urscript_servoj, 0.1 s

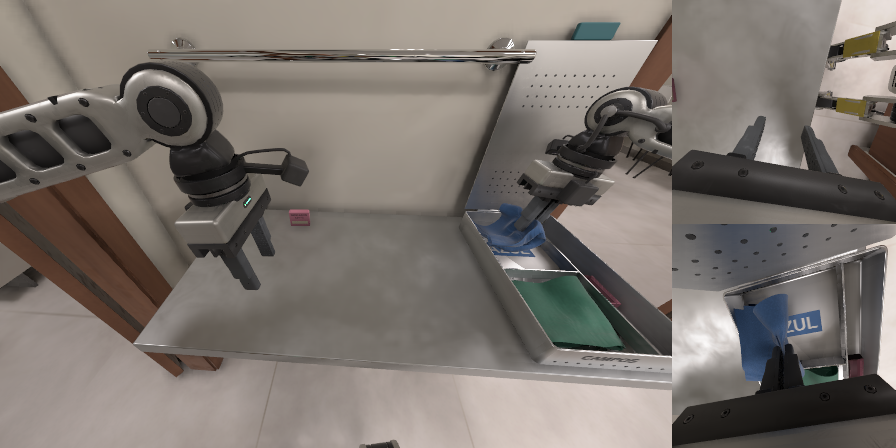R joints 101 74 -94 89 -80 93 -155, 435 -422 86, 2 14 -99, -18 -97 -14, 4. L joints 94 36 -76 117 103 -96 -19, 350 81 122, -2 -12 -99, -98 22 0, 51. Torso joints 307. Base. Head -6 39. Camera 125 -9 371, 77 -8 -63, -10 -99 0
servoj([1.7674, 1.2956, -1.6453, 1.5462, -1.3900, 1.6306, -2.6992]) # right
rq_move(247) # right
servoj([1.6384, 0.6284, -1.3305, 2.0496, 1.7899, -1.6753, -0.3356]) # left
rq_move(138) # left
set_torso([0.307])
set_base([0.000, 0.000, 0.0000])
set_head([-0.1001, 0.6811])

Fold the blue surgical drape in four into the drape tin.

servoj([1.7144, 1.3385, -1.6526, 1.5133, -1.3715, 1.5647, -2.7846]) # right
rq_move(255) # right
set_base([0.000, 0.000, 0.0001])
set_head([-0.1014, 0.6813])
